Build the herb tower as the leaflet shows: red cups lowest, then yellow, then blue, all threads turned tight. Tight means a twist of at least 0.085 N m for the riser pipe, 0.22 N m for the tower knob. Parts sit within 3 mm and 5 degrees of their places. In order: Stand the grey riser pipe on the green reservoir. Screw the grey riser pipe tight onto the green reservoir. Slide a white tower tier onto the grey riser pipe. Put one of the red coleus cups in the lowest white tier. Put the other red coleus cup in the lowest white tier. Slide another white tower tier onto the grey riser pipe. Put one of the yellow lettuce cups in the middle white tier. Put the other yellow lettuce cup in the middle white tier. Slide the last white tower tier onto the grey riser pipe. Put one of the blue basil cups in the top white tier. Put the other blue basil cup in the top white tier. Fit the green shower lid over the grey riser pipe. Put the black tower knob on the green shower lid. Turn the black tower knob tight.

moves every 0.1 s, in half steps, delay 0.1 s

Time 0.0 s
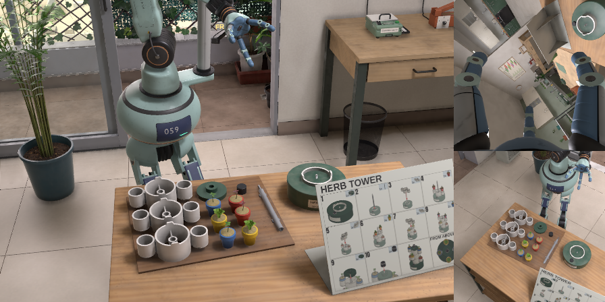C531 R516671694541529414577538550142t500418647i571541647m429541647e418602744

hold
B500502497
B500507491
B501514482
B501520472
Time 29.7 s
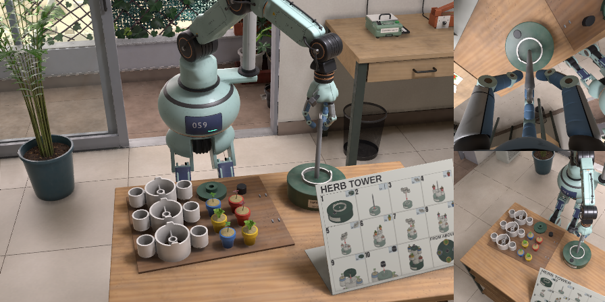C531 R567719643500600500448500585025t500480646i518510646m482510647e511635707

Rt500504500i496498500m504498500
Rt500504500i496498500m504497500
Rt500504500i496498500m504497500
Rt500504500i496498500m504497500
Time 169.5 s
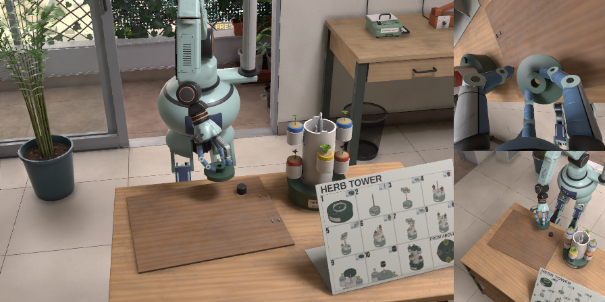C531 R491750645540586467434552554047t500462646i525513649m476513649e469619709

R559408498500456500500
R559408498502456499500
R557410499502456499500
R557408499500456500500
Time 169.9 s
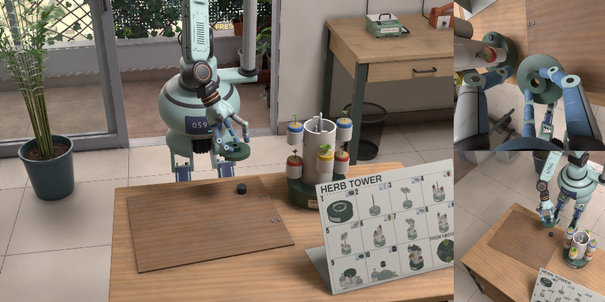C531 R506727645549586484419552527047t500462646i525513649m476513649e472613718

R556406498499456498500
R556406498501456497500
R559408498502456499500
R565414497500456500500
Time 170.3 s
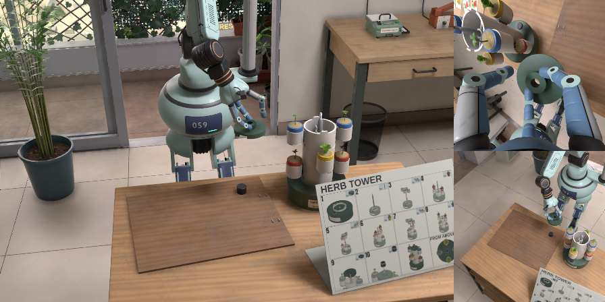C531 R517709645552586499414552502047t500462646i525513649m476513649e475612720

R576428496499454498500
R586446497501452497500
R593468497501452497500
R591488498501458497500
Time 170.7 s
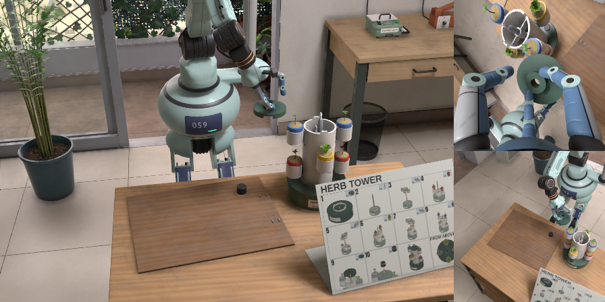C531 R534695644549586516419552472047t500462646i525513649m476513649e482617713

R575500498501468497500
R550506499501480497500
R522504499499490498500
R507502500
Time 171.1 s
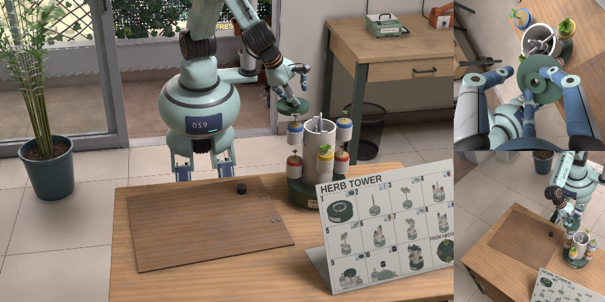C531 R548695644545585527427552455047t500462646i525513649m476513649e488624707

R502500499
hold
hold
hold
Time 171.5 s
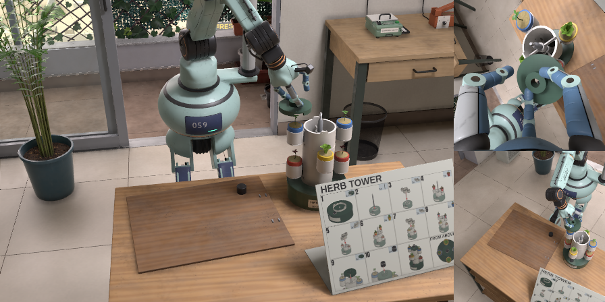C531 R548695644545585527428553455047t500462646i525513649m476513649e488624707

hold
R519500501
R538500499
R563502496501500502500
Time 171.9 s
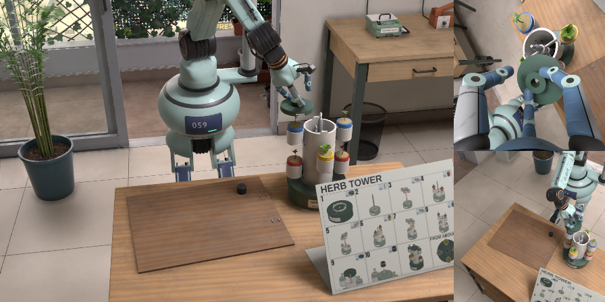C531 R552695644545585527428553455047t500462646i525513649m476513649e490625706

R577504497
R572510498500502500500
R556516498500502500500
R531526498
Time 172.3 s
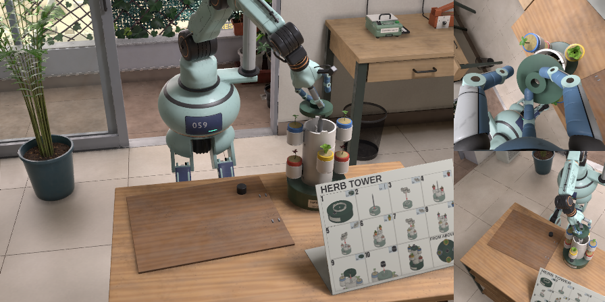C531 R567697643544586527427552456047t500462646i525513649m476513649e498631702

R512536500
R502540499
R500538500
R498530501
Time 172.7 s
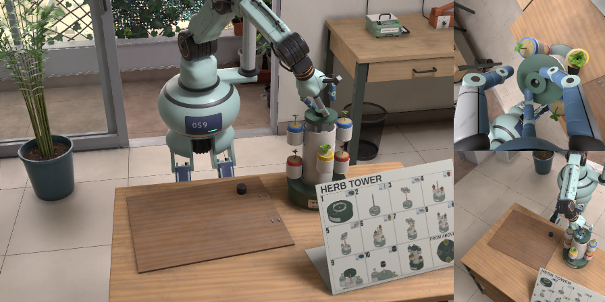C531 R568705643545585527427552456047t500462646i525513649m476513649e499633701

R498524501
R500520500
R500516500
R500510500
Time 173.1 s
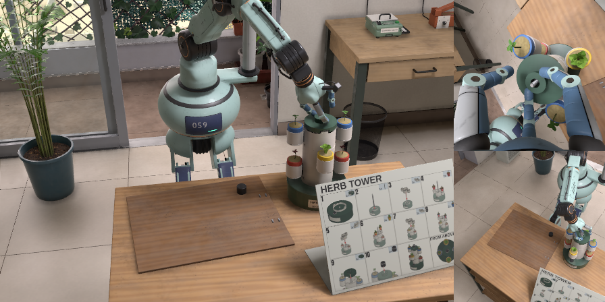C531 R568710643545585527427552456047t500462646i525513649m476513649e500634700

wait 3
R500502500
hold
hold
Ri496500499m504500499
Ri499500500m501500500
Rt500499500i501501500m499501500
Rt500497500i503502500m497502500
Rt500501500
Rt500504500
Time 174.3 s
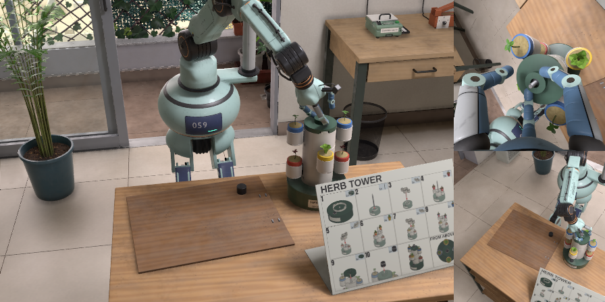C531 R568711643545585527427552456051t500461646i527514649m473514649e500634700

Rt500507500i505504498m494504498
R500498500m495504498
R499496498i503502498m497502498
R496478498i500500499m501500499
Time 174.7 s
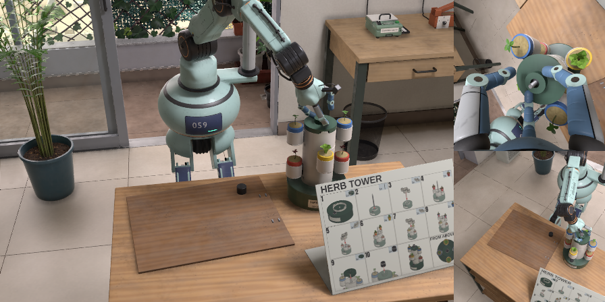C531 R568711643545585527427552456053t500467646i531517648m469517648e500634700

R489462497498498501500i498499499
R471452503490488499500t500499501m502500500
R456456512483474498500m502500500
R442472524476462498500i499500500
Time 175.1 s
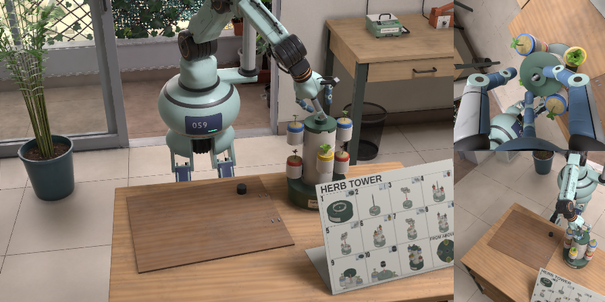C531 R564703643543586525430550449052t500467647i530517647m470517647e496629704

R436494530471456498500i499500500
R437504531469452499500
R439508530470450501500
R444514527472450500500
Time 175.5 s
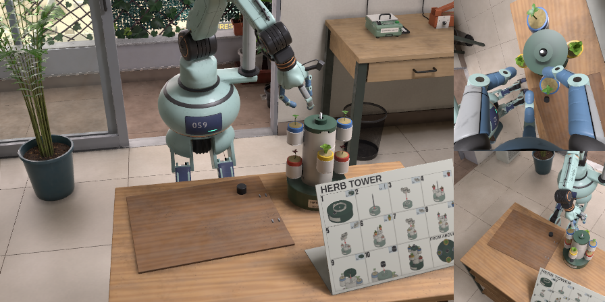C531 R551701650537591519453536420051t500467647i529517646m471517647e489619713

R445520525473448502500
R446526519474446503500
R452530516477446504500
R457538513479446503500
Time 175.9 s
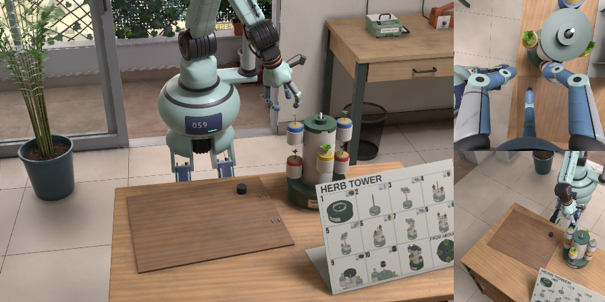C531 R538706654530594514488518402051t500467647i529516646m471517647e485614719

R459544510480446505500
R460550507482444506500
R464552505485444506500
R465554504485444506500
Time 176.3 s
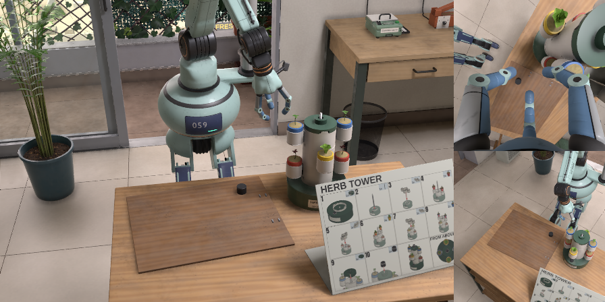C531 R528718657521597511534503406051t500467647i529516646m471517647e484614719

R467554503487444505500
R467554503489444504500
R467554503490444506500
R467554503490444506500
